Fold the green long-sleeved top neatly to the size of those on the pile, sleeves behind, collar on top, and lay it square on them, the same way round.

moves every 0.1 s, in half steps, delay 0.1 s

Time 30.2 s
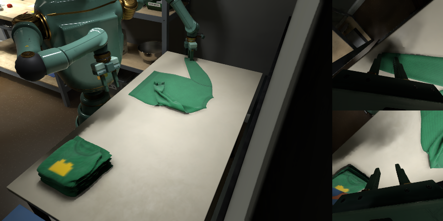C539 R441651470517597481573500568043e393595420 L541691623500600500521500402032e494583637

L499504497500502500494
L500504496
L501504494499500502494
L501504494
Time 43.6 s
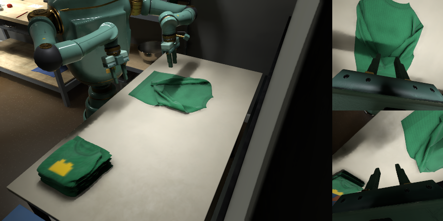C539 R450651489517597481574500568043e401595439 L510651530513599494454500411038e534607598

B482545499
B483544499
B485540499
B487535499
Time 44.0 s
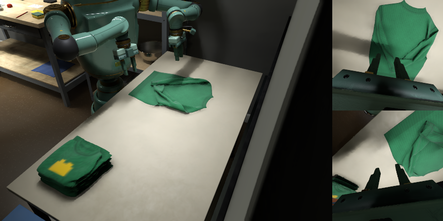C539 R459651507517597481574500568043e410595457 L519651548513599493453500412038e543607616

B489529500
B491523500
B494515500
B497507500
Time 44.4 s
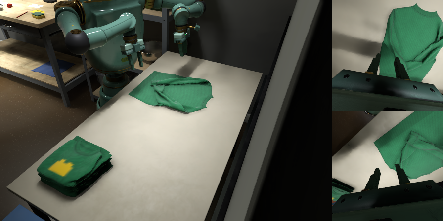C539 R465651519517597481574500567043e416595469 L525651560512599493453500412038e550607628

hold
hold
hold
hold
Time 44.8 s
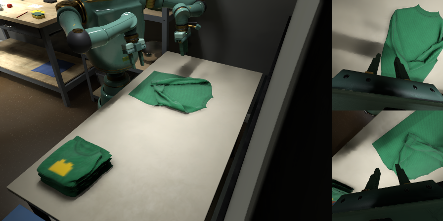C539 R465651521517597481574500567043e417595471 L526651561513599494453500412038e550607629

R502502508502506501500 L503500499
R504506514503514499500 L505502496
R506508519503516499500 L507504495
R508510520505518498500 L509506496
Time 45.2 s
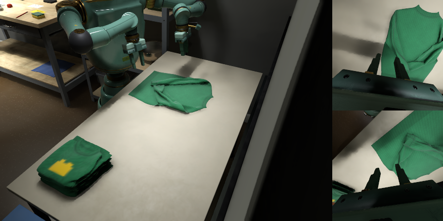C539 R466652522516597481577500564043e418596472 L526652561513599494453500412038e550607629

R508510523505520498500e521510511 L509506496
R508510523505520498500e523500512 L510504494501500503500
R508510523504520500500 L510504494
R510512524507522499497 L510506494
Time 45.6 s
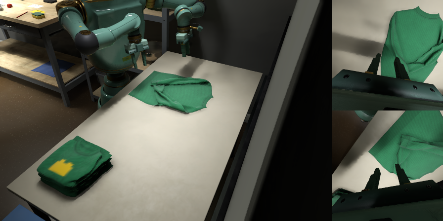C539 R468654527514597482585497552043e423598475 L528653560512599494453500412038e550608629

R509512525507524499500e521512516 L510508494
R508512527505526498500e524504515 L511506492
R510514528505526498500e523510517 L513506493502500501500
R510514528508528498500e520520517 L513508493
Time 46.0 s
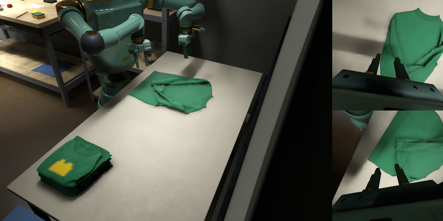C539 R470657532512598484593495536040e428600478 L531654558511599494453500412038e550610629

R510514528508528498500e518516517 L513510493
R511514531507530499497e522512518 L513510493499500502500
R511514531507530499497e520514517 L513508493
R511516531508532498500e517516516 L513510493
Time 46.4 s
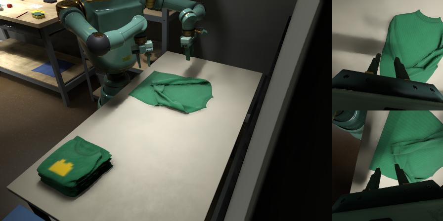C539 R472660538510599487598492516037e432603482 L533656557510599495453500412038e549611628

R510516528508532498500 L514510491502500501500
R510514528510532498500e514518516 L514510491
R509514530510534498500e514514516 L514510491
R509516530508534498497e514510516 L514512491499498502500
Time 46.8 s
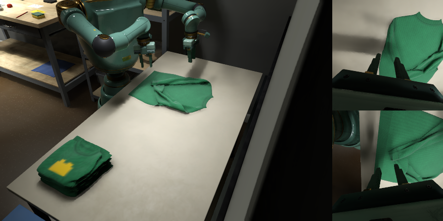C539 R475663544508599491599491492037e436607485 L537659555509600496453500412038e549612627

R509516530508534498500e511516517 L514512491
R510516528510534498500e509520516 L514512491502500501500
R509516525507536499500e511520517 L514512491502500501500
R507516524504536500500e515514519 L514512491
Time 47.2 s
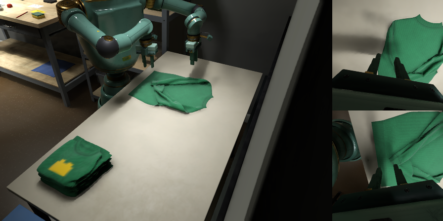C539 R477667550507600495594491467034e439610489 L539661553508600496454500411038e549614626

R507516524503538499500e517506520 L514514491499500502500
R507514524503538499500e517502520 L514512491
R507514524503538499500e517500520 L514512491502500501500
R506516523502536501500e516502522 L513514493502500501500
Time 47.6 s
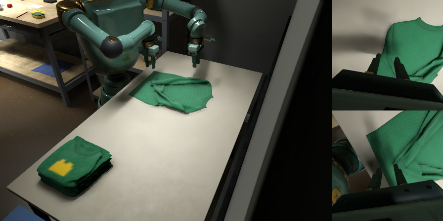C539 R479670555506600496581492442034e442612493 L543664551506600496454500411038e548616624

R506516523502536501500e513510523 L513514493
R506514523503536499500e509520521 L513514493499500502500
R507514522503538499500e510516519 L513514493
R507514522502536501500e512508520 L513516493502500501500
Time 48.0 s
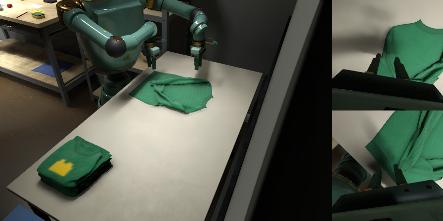C539 R480674560505600496563494422034e445614498 L545668549505600497454500411038e548618623

R505514521502536501500e509510521 L513514493502500501500
R505514521503536499497e504516518 L511514492
R503514520503534499500e505514516 L511514492499500502500
R504514518502534501500e508506515 L510514494
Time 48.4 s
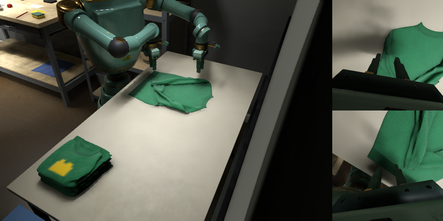C539 R482677564503600496540495408031e447616502 L548671548504600498454500411038e547619621

R504512518502534501500 L510514494502500501500
R504512518503532499500 L510514494502500501500
R502510517503530499500 L510514494
R501510514502530501500e502510513 L510514494
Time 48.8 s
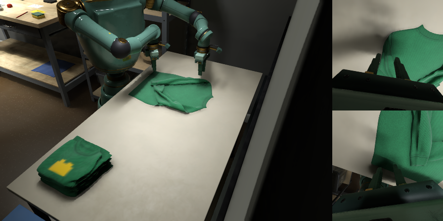C539 R483680568502600497516497401031e448619506 L550674546503600499454500411038e546621619

R501510514502530501500e505502512 L509514496
R502512513502530501500e503506511 L507512495501500503500
R502510513503528499500 L507512495
R502508513503526499500 L507512495
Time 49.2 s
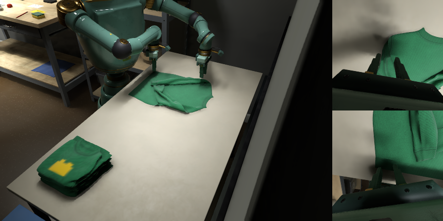C539 R483683571501600498494498400031e449621509 L552677545502600499454500411038e545623617

R501508512502526501500 L506512497
R502508510500524500500e502506510 L506510497
R500508509500522500500e503498506 L506510497500500500500
R501508507502522501500e503500504 L506510497
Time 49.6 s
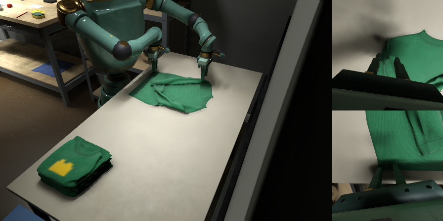C539 R484684573500600499475499403031e449624511 L554680544501600499454500411038e545624616

R501506507502520501500 L506510497502500501500
R498506508502518501500 L505510496
R499504506501518498500 L504508497
R499504506501516498500 L503506499
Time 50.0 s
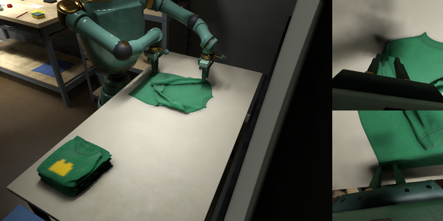C539 R484686575500600500461500408031e449624512 L556682543500600500454500411038e544625614

R500502504500510500500 L501504498
hold
hold
hold
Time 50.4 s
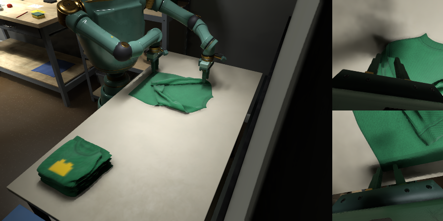C539 R484687575500600500454500411031e449626513 L556684542500600500454500411038e544625614

hold
hold
L499498502
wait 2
L500498500
hold
L500498500499500502497
R499502502 L501502503499500502497
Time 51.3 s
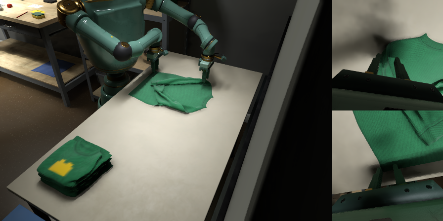C539 R484687575500600500454500411031e449626513 L556683543500600500454500411038e544625614

R498504504 L502506505
R498506504 L503510506
R498506504 L503512506500500500497
R499508502 L502514505
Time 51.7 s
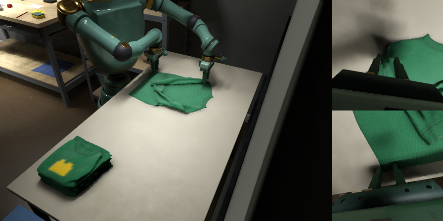C539 R484688576500600500454500411031e449626513 L557685544500600500454500411032e544626615

R499508502 L501516503
R499508502 L500516500
R499508502 L500514500
R500508500 L500512500
